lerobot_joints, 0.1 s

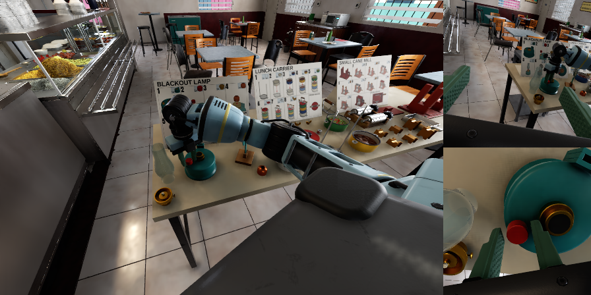R joints 88 28 -61 80 -114 102 42, 574 -199 923, 0 -1 -100, 3 -100 1, 34. L joints 18 39 68 140 -66 80 -12, 302 369 1223, 75 -65 -7, -66 -75 -4, 110. Torso joints 450. Base. Head -36 42. Camera 156 -49 1371, 60 -43 -67, -58 -81 0
{"right_j1.pos": 87.9, "right_j2.pos": 28.2, "right_j3.pos": -61.2, "right_j4.pos": 79.6, "right_j5.pos": -114.2, "right_j6.pos": 102.5, "right_j7.pos": 41.9, "right_grip.pos": 31, "left_j1.pos": 18.5, "left_j2.pos": 38.9, "left_j3.pos": 68.0, "left_j4.pos": 140.3, "left_j5.pos": -65.7, "left_j6.pos": 80.5, "left_j7.pos": -12.2, "left_grip.pos": 100, "t1.pos": 450.1, "forward.pos": 0.0, "left.pos": 0.0, "turn_left.pos": 0.0, "pan.pos": -35.8, "tilt.pos": 42.1}

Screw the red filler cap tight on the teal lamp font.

{"right_j1.pos": 88.1, "right_j2.pos": 28.2, "right_j3.pos": -61.5, "right_j4.pos": 79.6, "right_j5.pos": -114.0, "right_j6.pos": 102.3, "right_j7.pos": 39.9, "right_grip.pos": 31, "left_j1.pos": 18.5, "left_j2.pos": 38.9, "left_j3.pos": 68.0, "left_j4.pos": 140.3, "left_j5.pos": -65.7, "left_j6.pos": 80.5, "left_j7.pos": -12.2, "left_grip.pos": 100, "t1.pos": 450.1, "forward.pos": 0.0, "left.pos": 0.0, "turn_left.pos": 0.0, "pan.pos": -35.8, "tilt.pos": 42.1}
